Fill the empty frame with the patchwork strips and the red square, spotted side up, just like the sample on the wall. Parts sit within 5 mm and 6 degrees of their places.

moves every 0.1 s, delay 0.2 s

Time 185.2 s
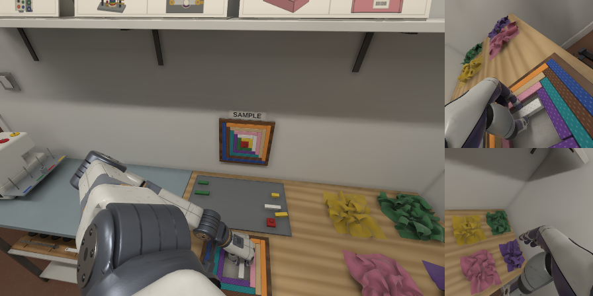C535 R609554309500600500586500551096t515488623i521606624m504606625r487607622l472604602e604534219 L514676329505600501401505513005t515467624i516439625m507455563r490457556l478458551e420585344

L500504501
hold
hold
hold
Lt501494498i501505498
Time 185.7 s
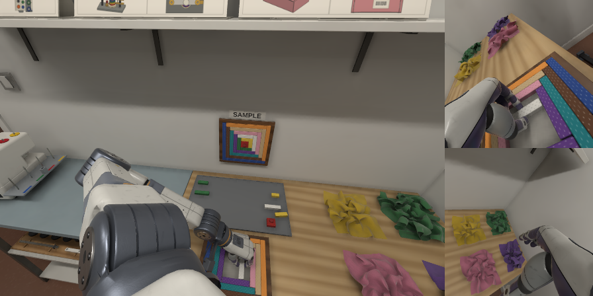C535 R609554309500600500586500551096t515488623i521606624m504606625r487607622l472604602e604534219 L514678330505600498401505513005t516467624i516439625m507455563r490457556l478458551e422584346

Lt500501500i500501500
Lt500502500i500498500
Lt500504500i500496500
hold
Lm500500501r500501501l500500501
Li499499500m500501505r500502504
Lt500501500i499499500m500502507r500501503l501502505
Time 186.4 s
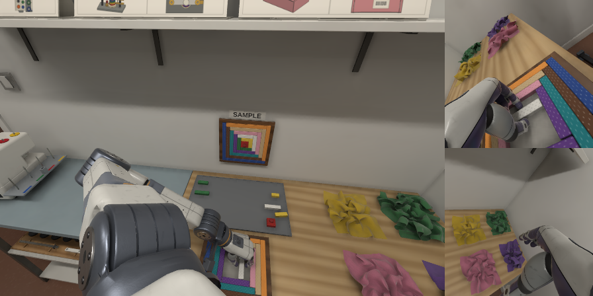C535 R609554309500600500586500551096t515488623i521606624m504606625r487607622l472604602e604534219 L514678330505600498401505513011t516471624i516435625m507455563r490457556l478458551e422584346

L499499500500500497500i499499500m499501507r500501506l500501503
L498498500499500491500m499500505l501503504
L497498500498501486500m500499503r500500502l501502503
L497498500498501484500m500500502r500500502
L498497500499501483500m500500502r500500502
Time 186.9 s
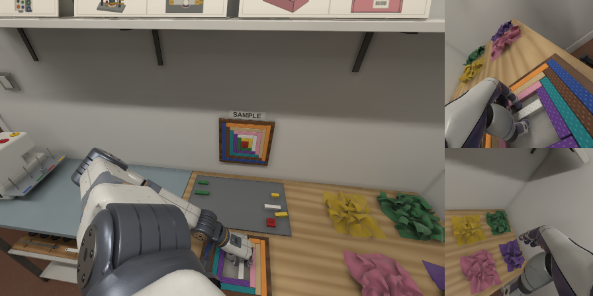C535 R609554309500600500586500551096t515488623i521606624m504606625r487607622l472604602e604534219 L514678330513599497402513513012t516472624i515433625m506457572r490459563l479461557e420584345

L498497500499501483500l500500501
L502498499499501487500r500500502
L509500498l500499501
L514500498499500498500r500501501
L514500499
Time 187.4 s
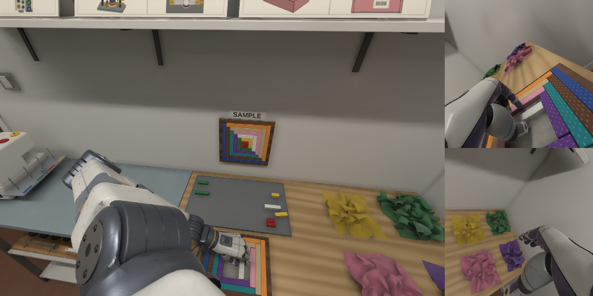C535 R609554309500600500586500551096t515488623i521606624m504606625r487607622l472604602e604534219 L515676329538592494409538514012t516472624i515433625m506457574r490459565l479462559e417583342

L510500499500500500500
hold
hold
Lt500500501
Lt499500501
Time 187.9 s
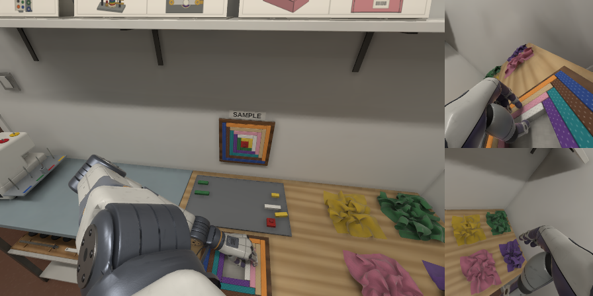C535 R609554309500600500586500551096t515488623i521606624m504606625r487607622l472604602e604534219 L520676329539592494409539514013t515473624i515433625m506457574r490460566l479461559e419587342

L499500500
L495501501
L493499501
L494495501
L497489500
L500484500
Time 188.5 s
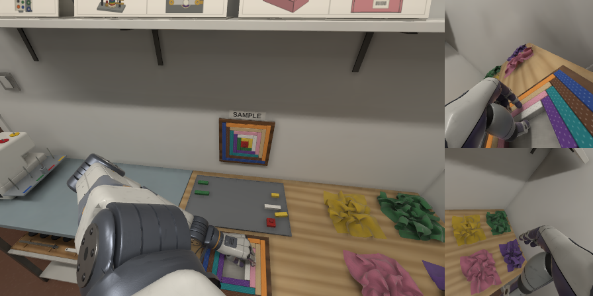C535 R609554309500600500586500551096t515488623i521606624m504606625r487607622l472604602e604534219 L518676329539592494409539514013t515473625i515433625m506457574r490460566l479461559e418586342

L503484502500497501500
L505489506499493501500
L507494511498488502500
L510497517497484503500
L514498523497481504500
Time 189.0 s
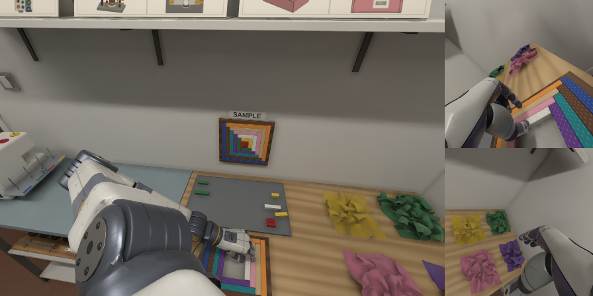C535 R609554309500600500586500551096t515488623i521606624m504606625r487607622l472604602e604534219 L518670330538592495408538509013t515473625i515433625m506457574r490460566l479461559e415583341

L517499527497481504500
L518499528497481504500
L518499529498481504500
L518499529498481504500e519546468
L518499529498480504500e527544473
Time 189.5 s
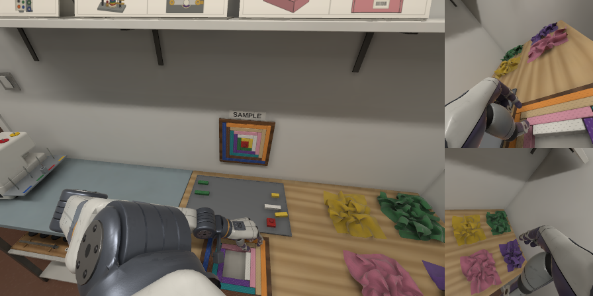C535 R609554309500600500586500551096t515488623i521606624m504606625r487607622l472604602e604534219 L525669342532595501408532478013t515473625i515433625m506457574r490460566l479461559e412601325

L519500529498480504500e532542477
L519500529498480504500e537539481
L518499529497481504500e541534485
L518499529497481504500e544530490
L518500529498481504500
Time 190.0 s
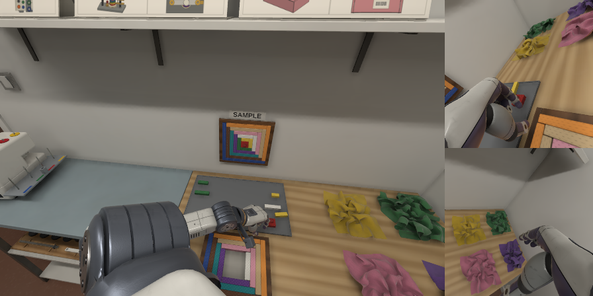C535 R609554309500600500586500551096t515488623i521606624m504606625r487607622l472604602e604534219 L535669357524597507419524446013t515473625i515433625m506457574r490460566l479461559e426623312

L519500530498480504500
L519500530498480504500
L519500529498481504500
L518501529498481504500
L518502530497481504500
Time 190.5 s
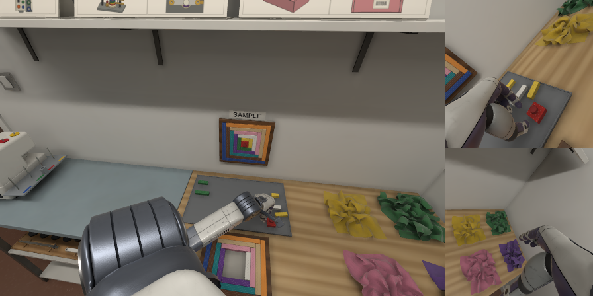C535 R609554309500600500586500551096t515488623i521606624m504606625r487607622l472604602e604534219 L544669372515599508441515420013t515473625i515433625m506457574r490460566l479461559e450635309

L517504529497481505500
L516505526498481505500
L513508520498482504500
L509512514499485503500
L505512509499490502500
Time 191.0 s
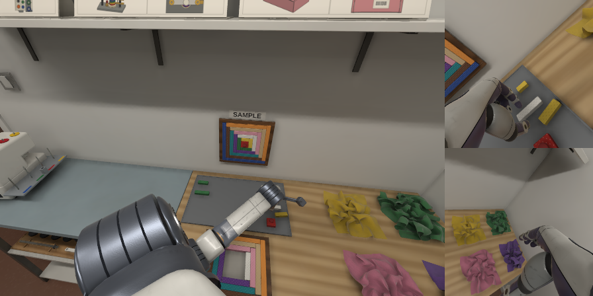C535 R609554309500600500586500551096t515488623i521606624m504606625r487607622l472604602e604534219 L553670387505600506471507405013t515473625i515433625m506457574r490460566l479461559e476637313

hold
hold
hold
L500502499501500500500
L500504499501499501500
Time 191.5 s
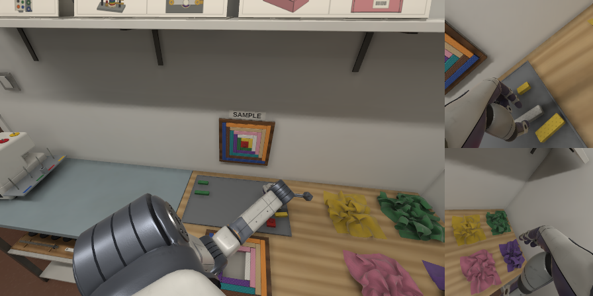C535 R609554309500600500586500551096t515488623i521606624m504606625r487607622l472604602e604534219 L555674391501600504485504401013t515473625i515433625m506457574r490460566l479461559e485636314

L499506499
L499506500500499500500
L499506500
L500506500
L500506500
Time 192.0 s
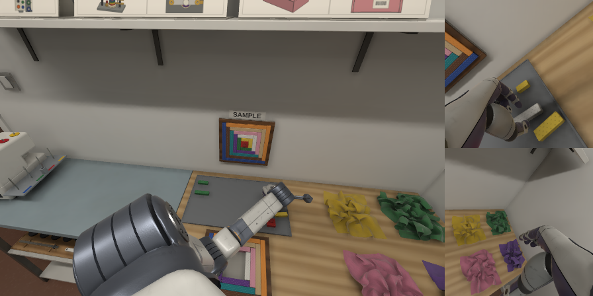C535 R609554309500600500586500551096t515488623i521606624m504606625r487607622l472604602e604534219 L555676391500600505486505401013t515473625i515433625m506457574r490460566l479461559e485636313

L500506499
hold
L500501500
hold
hold
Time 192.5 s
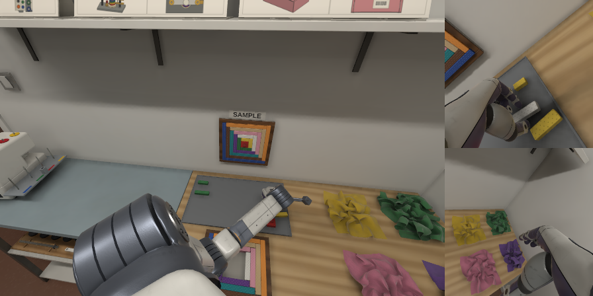C535 R609554309500600500586500551096t515488623i521606624m504606625r487607622l472604602e604534219 L555679391500600505487505401013t515473625i515433625m506457574r490460566l479461559e485636312

Lt500493499i500504500
hold
Li500505500
Lt500499500i500502500
Lt501495498i501506498m500500499r500500499l500500499
Lt502489497i502510497m500500497r500500497l500500497
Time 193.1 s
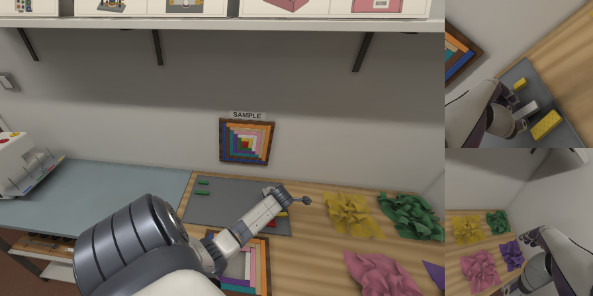C535 R609554309500600500586500551096t515488623i521606624m504606625r487607622l472604602e604534219 L555679391500600505487505401006t515468624i515437626m506457574r490460566l479461559e485636313

L500498500t502488496i502511496l501500497
L500492500t501488497m500500497r500500497
L499485499m500500497r500500497l501499498
L495481493m500500497l501499498
L489482485500500501500m500500497r500500497l500500498
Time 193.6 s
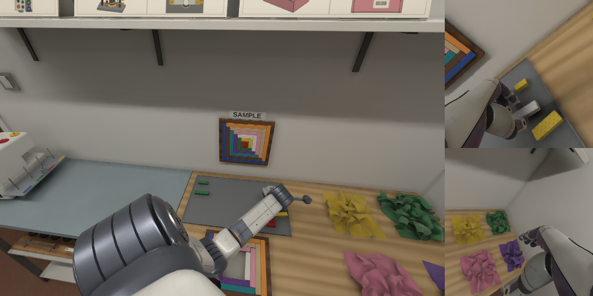C535 R609554309500600500586500551096t515488623i521606624m504606625r487607622l472604602e604534219 L555677391500600505487505401004t515466624i516439625m506457570r490460562l479461556e485636313

L481487476m500500497l500500498e478507487
L474491469500500501500m500500497r500499497l500500498e471508481
L468495462500500502500e461507479
L466497458m500499498l500499499e456505479
L465499456m500499498r499499499l500499499e454502479
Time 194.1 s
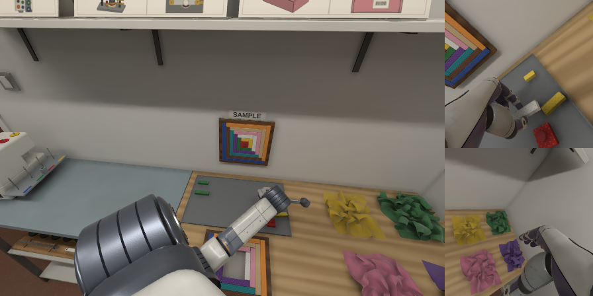C535 R609554309500600500586500551096t515488623i521606624m504606625r487607622l472604602e604534219 L546670380499600505487505401004t515466624i516438625m507457565r491460558l479460553e477639307

L465500455499500502500e457501474
L465501456e460498469
L465502456500500502500m500499499r500499499l500499499e458495469
L465502456e455490473
L466502457500500502500e454486479
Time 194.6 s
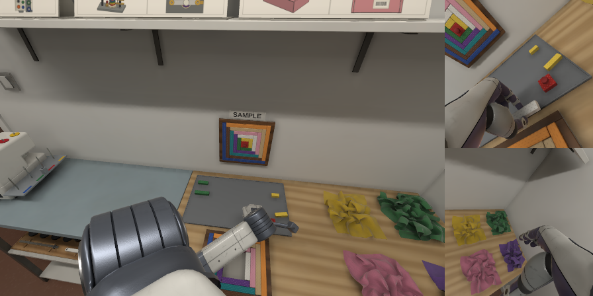C535 R609554309500600500586500551096t515488623i521606624m504606625r487607622l472604602e604534219 L527669357497600506486505401004t515466624i516438625m507456563r490459557l479459552e455640295

L468503461e459484480
L473505467
L480508475499501501500
L488509483
L494506492500500501500
